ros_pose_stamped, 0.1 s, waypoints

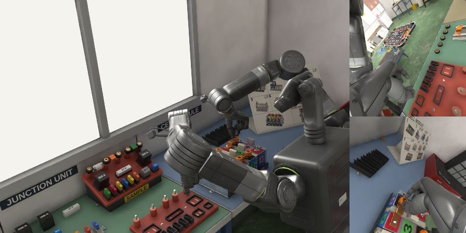R 446 -82 992, 0 0 -100, -2 -100 0, 2, tips 15 35 124, 16 60 126, 6 43 75, -10 40 66, -21 39 60. L 330 331 1004, 0 0 -100, 83 -56 0, 20, tips 15 -22 124, 15 -71 126, 7 -43 74, -10 -40 66, -22 -39 59. Base. Camera -412 1020 1724, 68 -61 -41, -69 -72 -8
right_pose: {position: {x: 0.4457, y: -0.0820, z: 0.9921}, orientation: {x: 1.000, y: -0.011, z: -0.002, w: 0.001}}
right_gripper: {position: 0.0017}
right_thumb: {thumb_x: 0.0155, thumb_y: 0.0352, thumb_z: 0.1243}
right_index: {index_x: 0.0156, index_y: 0.0604, index_z: 0.1259}
right_middle: {middle_x: 0.0061, middle_y: 0.0435, middle_z: 0.0748}
right_ring: {ring_x: -0.0103, ring_y: 0.0403, ring_z: 0.0661}
right_little: {little_x: -0.0213, little_y: 0.0389, little_z: 0.0600}
left_pose: {position: {x: 0.3295, y: 0.3313, z: 1.0042}, orientation: {x: -0.885, y: -0.466, z: 0.002, w: 0.000}}
left_gripper: {position: 0.0201}
left_thumb: {thumb_x: 0.0152, thumb_y: -0.0223, thumb_z: 0.1244}
left_index: {index_x: 0.0153, index_y: -0.0714, index_z: 0.1257}
left_middle: {middle_x: 0.0066, middle_y: -0.0435, middle_z: 0.0738}
left_ring: {ring_x: -0.0101, ring_y: -0.0404, ring_z: 0.0664}
left_little: {little_x: -0.0216, little_y: -0.0387, little_z: 0.0594}
base: {forward: 0.0000, left: 0.0000, turn_left: 0.000}

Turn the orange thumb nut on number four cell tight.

right_pose: {position: {x: 0.4445, y: -0.0821, z: 0.9937}, orientation: {x: 0.975, y: 0.220, z: -0.003, w: -0.001}}
right_gripper: {position: 0.0013}
right_thumb: {thumb_x: 0.0160, thumb_y: 0.0359, thumb_z: 0.1243}
right_index: {index_x: 0.0156, index_y: 0.0588, index_z: 0.1253}
right_middle: {middle_x: 0.0061, middle_y: 0.0433, middle_z: 0.0747}
right_ring: {ring_x: -0.0104, ring_y: 0.0402, ring_z: 0.0662}
right_little: {little_x: -0.0210, little_y: 0.0390, little_z: 0.0600}
left_pose: {position: {x: 0.3281, y: 0.3305, z: 1.0048}, orientation: {x: -0.884, y: -0.467, z: 0.002, w: 0.003}}
left_gripper: {position: 0.0202}
left_thumb: {thumb_x: 0.0153, thumb_y: -0.0224, thumb_z: 0.1245}
left_index: {index_x: 0.0153, index_y: -0.0718, index_z: 0.1258}
left_middle: {middle_x: 0.0065, middle_y: -0.0433, middle_z: 0.0730}
left_ring: {ring_x: -0.0101, ring_y: -0.0405, ring_z: 0.0664}
left_little: {little_x: -0.0211, little_y: -0.0388, little_z: 0.0588}
base: {forward: -0.0004, left: 0.0001, turn_left: 0.000}
